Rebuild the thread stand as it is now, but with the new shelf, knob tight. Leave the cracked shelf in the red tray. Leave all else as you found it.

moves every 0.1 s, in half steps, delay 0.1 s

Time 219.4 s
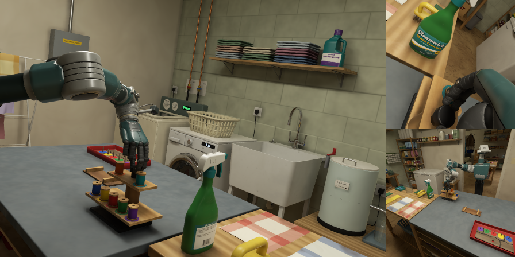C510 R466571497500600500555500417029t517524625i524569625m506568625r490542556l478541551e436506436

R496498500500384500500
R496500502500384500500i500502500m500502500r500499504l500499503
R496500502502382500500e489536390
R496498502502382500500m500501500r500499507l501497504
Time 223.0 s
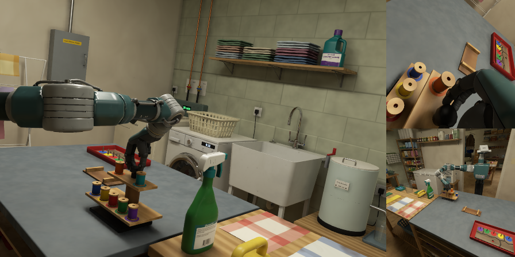C510 R467571497501600499434502575026t513526624i524567625m506568625r490540561l479540555e438521412

R494498502502602498500r500501497l500500498
R494498502502592498500
R494498502502588498500e486486472
R494498502500586500500i499494499r500501498l500501499
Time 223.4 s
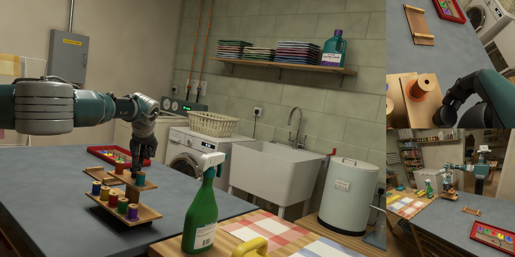C510 R467571497500600499501501600026t513526624i524567625m506567625r490541558l479540553e434520398

R494498502500586498500e498496498
R494500502500590498500e508514514
R494498502500596498500t505512497r499501499l500501499e514514528
R494498502500602498500
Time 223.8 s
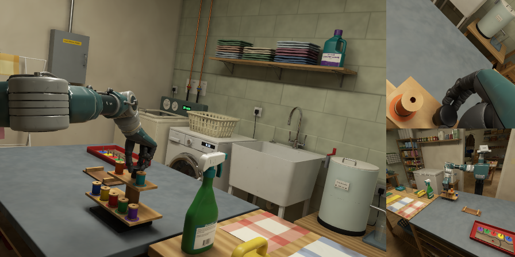C510 R467571497500600499564501577026t513527624i524567625m506567625r490542556l478541551e433519397

R496498502500610498500
R496498502500616498500
R496498504498618498500e519468606
R496498502498618498500e511464612
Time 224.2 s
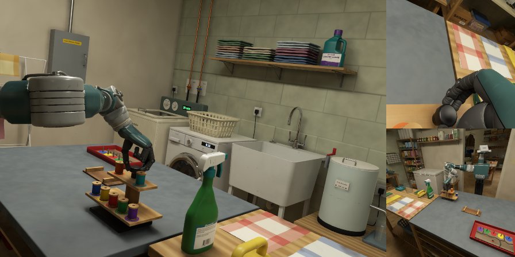C510 R467572497500600500599500513026t514527624i524568625m506567625r490542556l478542551e437517410

R498498502498618498500
R498498502498618498500e499480606
R498498502498616498500e491472602
R498496502498600498500e486472584
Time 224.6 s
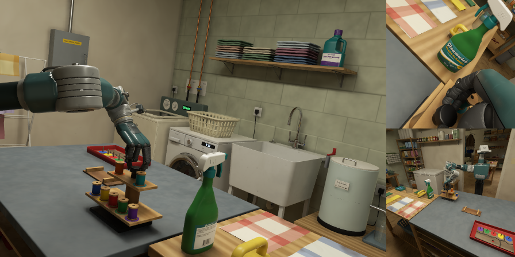C510 R466572497500600500578500437026t515527624i524568625m506567625r490542556l478542551e438512431

R498496500498560498500
hold
hold
R498496500500498500500t503510498m500495498r500501500
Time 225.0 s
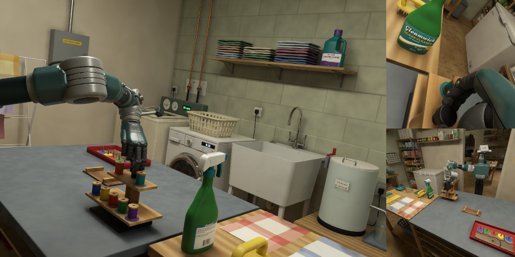C510 R466572498501600499542499409026t515527624i524568625m506568625r490542556l478542551e437508442

R498494500500488500500t501504499i500498499m500498499
R498490500500450500500t499500500i500501500m500501500r500499500
R498486500500410500500t500499500i500501500r500499500e500484436
R496488500500388500500t500498500i500502500m500502500e500488412
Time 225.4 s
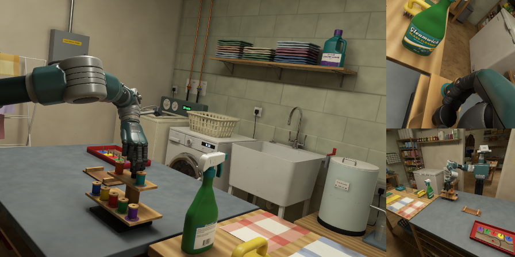C510 R467571498500600499553499415028t515526624i524568625m506568625r490543556l478542551e437508439

R494494498500384502500t500498500i500503500m500502500e497498402
R496500500500384502500t500497500i500504500m500504500
R496500500500384502500t500497500m500503500r500498502l500499501
R496500500500384500500t500497500i500502500r500499506l501498505e489540392
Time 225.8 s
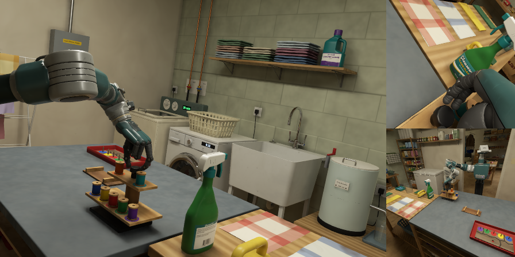C510 R466570497500600499595500469032t515524624i524571625m506570625r490542556l478542551e436507420

R496500500500384500500r500499505l500499504
R496500500502392500500l500500504
R496500500502398502500r500500502l500499504
R498500500502406502500r500500502l501499504e488524458
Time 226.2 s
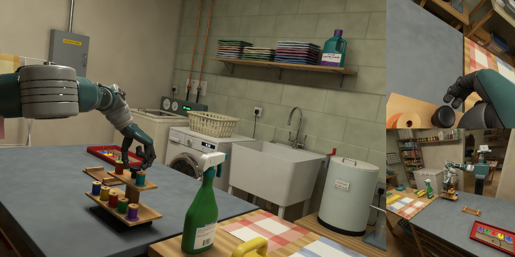C510 R466570497501600498584500555038t515521624i524573625m506573625r490540561l478540555e434515401

R500498500502410500500r500500502
R500498500500414500500r500500502
R498498500500412500500r500500502e510528512
R498498500500408500500r500500502e516540524
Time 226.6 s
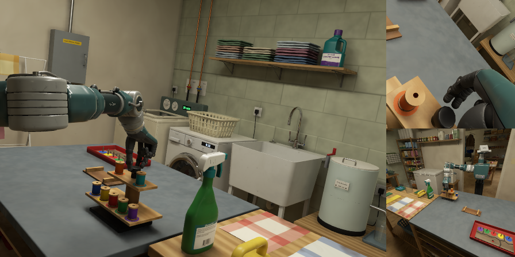C510 R467570497501600499535501594038t515521624i524573625m506573625r490540564l479539559e433519396

R498500498500402500500
R498500498500394500500r500500501
R498498500500386500500
R496498502500382502500
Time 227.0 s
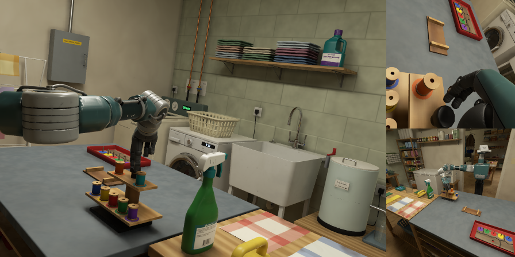C510 R467570497501600499469501595038t515521624i524573625m506573625r490540566l479539559e437525405

R496500502498382500500
R496500500498384500500e511492624
R496500498498392500500
R498500498498408500500
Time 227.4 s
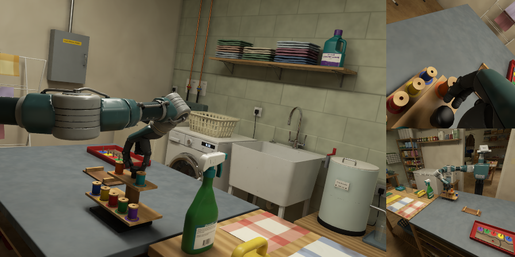C510 R467570498500600500410500543038t515521624i524573625m506573625r490540566l479539559e441525427

R498506496498424498500e494494576
R498508496498434498500e490474564
R496504498498458498500e492474544
R496500500
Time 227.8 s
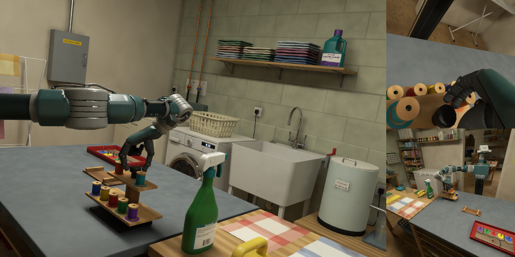C510 R467571497500600500401500488038t515521624i524573625m506573625r490540566l479539559e440523442

hold
hold
hold
R496500500500502500500t500502500i500497500m500498500
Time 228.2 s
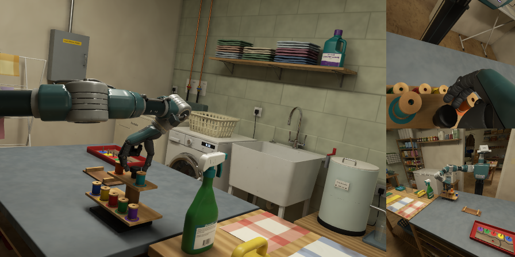C510 R467572497500600500402500480038t515521624i524573625m506573625r490540566l479539559e439521444

R496500500500512500500t500508500i500491500m500493500
R496500500500550500500t500501500i500499500m500500501
R496500498500588498500t501506499i499498499m500498499r500500499e508504424
R496500496502612500500t500499500i500499500m500497500r500500501
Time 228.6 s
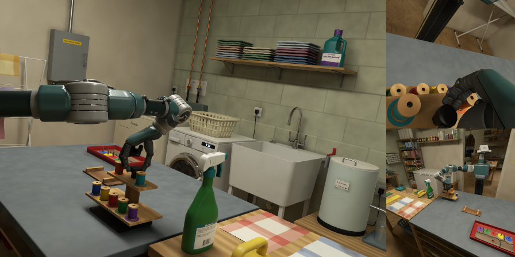C510 R467572498500600499400500493029t515524624i524568626m506569625r490540566l479539559e440521441

R496498498502618500500i500500501m500495500e497498382
R494498500502618500500t501500500i500501500m500501500
R496498502500618498500t501506499i499498499m500499499r500500498l500500499
R496500500502616498500t501511498i499495498m500496498r500500497l500500497e475496394
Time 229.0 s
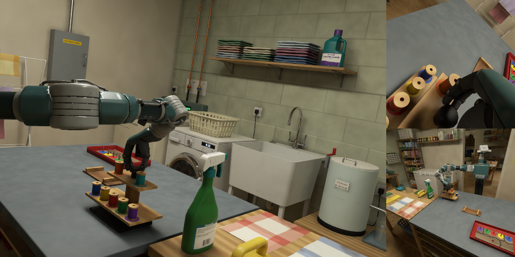C510 R467572497500600499425501566030t515524624i524569626m506569626r490540567l479539559e439521419

R496498502502612498500t501512497m500495498r500500497l501500497
R494498502504602500500t502511498i500494499m500494499r500500497
R496498502502592500500m500494498r500500497l501501498
R496498502502588500500r500500497l501501498
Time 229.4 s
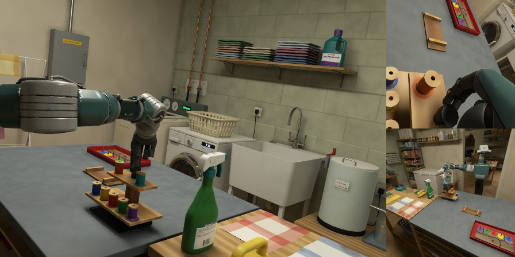C510 R467572497500600499492501600027t514526624i524568625m506568625r490540563l479539556e435520401

R494498502500586498500t503512497i499494499m500494498r500500497l500500498
R494498502500586498500r500500497l500500498e498500496
R496498502500590498500e506508510
R496498500500596498500r500501497l500501498
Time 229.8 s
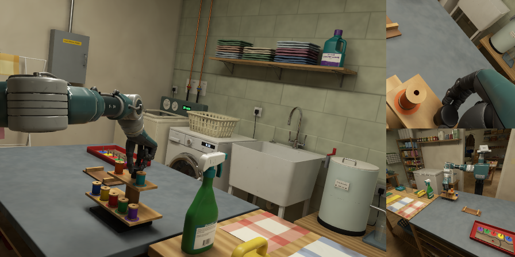C510 R467572497500600499550501587026t514526624i524567625m507568625r490540560l479540554e433519396

R496498500500602498500
R496498502498608500500
R498498502498614500500e520466594
R498498500498618500500m499493498r499501499l500501499
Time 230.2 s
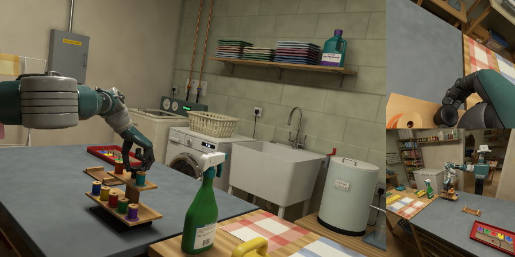C510 R466572497500600500590500544026t514527624i524568625m507569625r490541557l479541552e436517405

R498498500498618498500
R498498500496618498500e509484612
R498496500496618500500t503512497m500494498r500502499e503486608
R496498498498618500500e495480602
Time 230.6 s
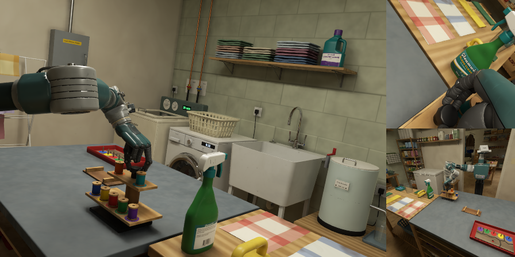C510 R467572498500600501590500457026t514527624i524567625m506568625r490542556l478542551e438512425

R496498498498604500500e486474586
R496496500498564500500
hold
R496496498500504500500
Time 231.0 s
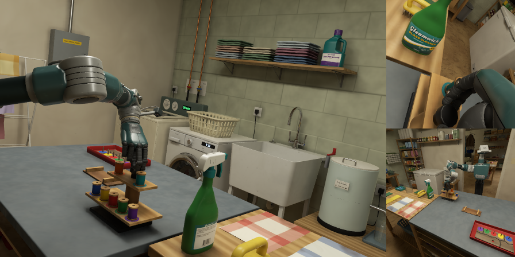C510 R467572498500600500543500410026t515527624i524568625m506568625r490543556l478542551e436508441

hold
Rt502511497m500495498
R496496500500498500500t501505499i499497499m500498499
R496494500500494500500t499500500i500501500m500501500
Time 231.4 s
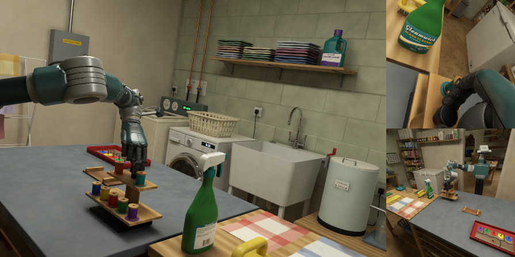C510 R466572498500600500542500409026t516526624i524567625m506568625r490543556l478542551e437508442

R496490500500462500500t500499500
R496488500500420500500t500498500i500502500m500502500e500482446
R496488498500392500500t500498500i500502500m500502500e500484420
R496494498500386500500t500497500i500504500m500504500e500498406
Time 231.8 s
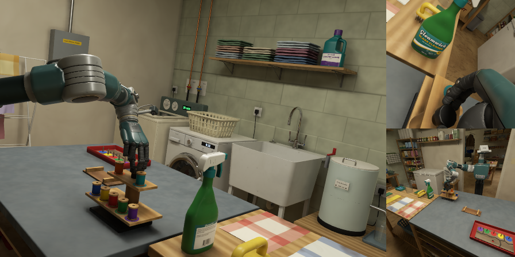C510 R467571498500600500564500423030t516525624i524569626m506570625r490543556l478542551e437507436

R496500500500384500500t500497500m500503500r500498504l500499504
R496500502500384500500t500497500l500499503e493524392
R496500500500384500500r500498507l501498505
R496500500500384500500r500500504l500500503
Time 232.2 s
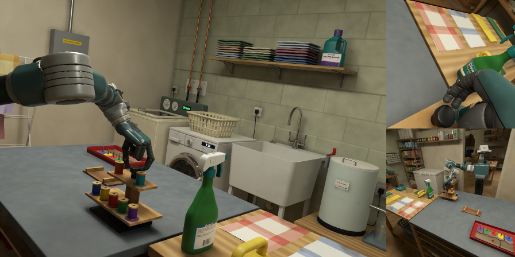C510 R466570497500600500599500483036t515522624i524573626m506573625r490542558l478541553e436508416

R496500500500390500500r500500504l500500503
R498498500502396502500r500500502l500500503e484534434
R498498500502404502500r500500502l500500502
R500498500502410500500r500500502l501500501
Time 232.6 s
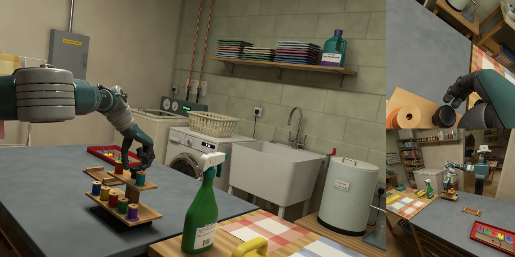C510 R466570497501600499582500558038t515521624i524573626m506573625r490541563l478540557e433516399

R498500500502412500500l501500501
R500498500500412500500r500499501e508528506
R500498500500410500500l500499501e516536524
R498500498500406500500
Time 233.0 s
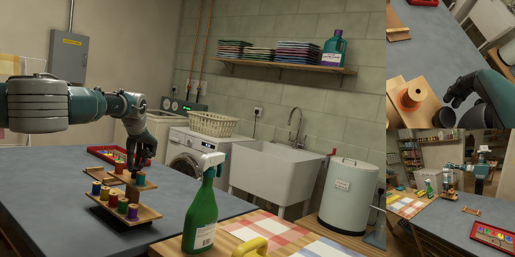C510 R466570497500600499524501597038t515521624i524573626m506573625r490541566l479540559e433520397

R498500498500396500500
R498496500500388500500
R496498502500384500500
R496498502500382500500e521500614
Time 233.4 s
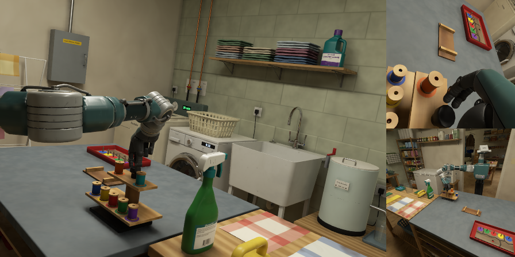C510 R467570497500600499465501594038t515521624i524573626m506573625r490540566l478539560e437524408

R496500500500382500500
R496498498498386500500
R496502498498404500500e501496606
R496506498496420500500
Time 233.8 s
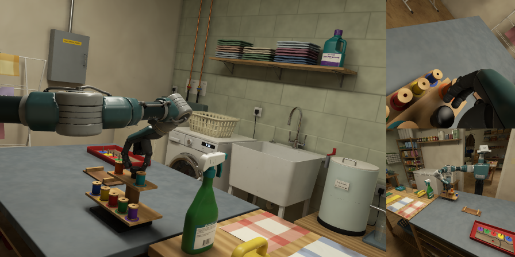C510 R467570497500600501405500530038t515521624i524573626m506573625r490540566l478539560e441525430

R498508498498430498500e492484572
R498506498498450498500e490478550
R498500498498476498500
hold
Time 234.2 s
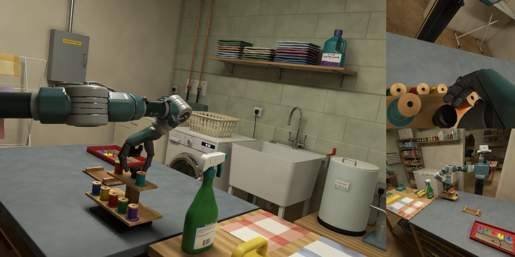C510 R467572498500600500402500482038t515521624i524573626m506573625r490540566l478539560e439522443

hold
hold
R496500502500504500500t500503500i500495500m500496500
R496498502502514500500t500509500i500490500m500491500
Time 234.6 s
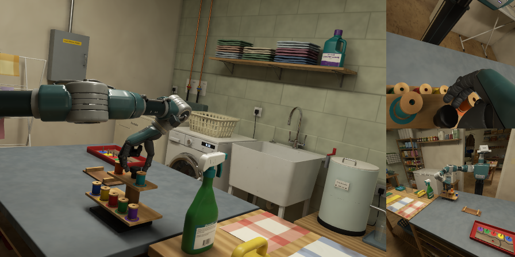C510 R467572497500600499402500480038t515521624i524573626m506573625r490540566l478539560e439521444

R496498500502552498500t500511500i500488500m500488500
R496500498502590498500t500510500i500497500m500495500e508502418
R496500498502612500500t500504499i498497499m500499499
R498500498500616500500t502512496i498494497m500495497r500501498l501500498
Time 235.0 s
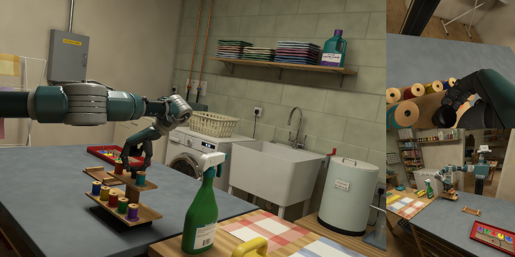C510 R466572497501600500401501512027t514525625i525566626m506567626r490540566l478539560e440521436

R496500500500618500500t504520493i498489496m499491495r500500497e489502382
R496500500502618500500t504520494i498488497m499490496r500500497l501501497
R494498500502616500500r500500497e475496394
R494498500502612500500i498489497m500491497r500500497l501500498
